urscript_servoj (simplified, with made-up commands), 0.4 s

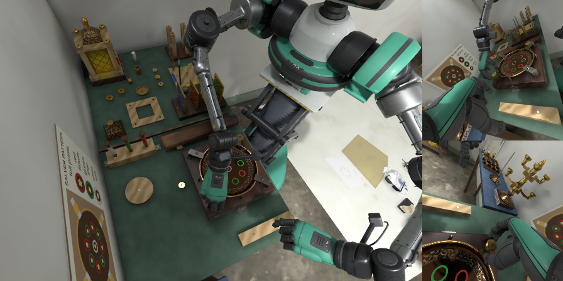R joints 99 8 -113 74 75 -38 40, 568 103 101, -1 0 -100, 78 62 -1, 36, tips 15 22 125, 24 72 125, 6 72 125, -10 40 66, -22 39 59. L joints 61 65 -50 79 119 -77 -71, 516 320 178, 5 -18 -98, -24 95 -18, 48, tips 15 -4 125, 15 -89 125, 6 -44 74, -9 -40 66, -21 -39 59. Torso joints 263. Base. Camera 755 188 805, -40 -31 -86, -71 70 8
right: servoj([1.7272, 0.1478, -1.9641, 1.2986, 1.3076, -0.6675, 0.7051])
right: rq_move(160)
right: set_thumb([0.015, 0.022, 0.125])
right: set_index([0.024, 0.072, 0.125])
right: set_middle([0.006, 0.072, 0.125])
right: set_ring([-0.010, 0.040, 0.066])
right: set_little([-0.022, 0.039, 0.059])
left: servoj([1.0594, 1.1369, -0.8742, 1.3798, 2.0804, -1.3359, -1.2466])
left: rq_move(128)
left: set_thumb([0.015, -0.004, 0.125])
left: set_index([0.015, -0.089, 0.125])
left: set_middle([0.006, -0.044, 0.074])
left: set_ring([-0.009, -0.040, 0.066])
left: set_little([-0.021, -0.039, 0.059])
set_torso([0.263])
set_base([0.000, 0.000, 0.0000])

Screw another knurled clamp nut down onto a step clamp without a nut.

right: servoj([1.7237, 0.1541, -1.9643, 1.2970, 1.3100, -0.6638, 0.6963])
right: rq_move(232)
right: set_thumb([0.015, 0.031, 0.125])
right: set_index([0.024, 0.063, 0.126])
right: set_middle([0.006, 0.063, 0.125])
right: set_little([-0.021, 0.039, 0.058])
left: servoj([1.0606, 1.1350, -0.8747, 1.3780, 2.0792, -1.3366, -1.2462])
left: rq_move(130)
left: set_index([0.015, -0.090, 0.125])
left: set_little([-0.021, -0.039, 0.060])
set_base([0.000, 0.000, -0.0002])
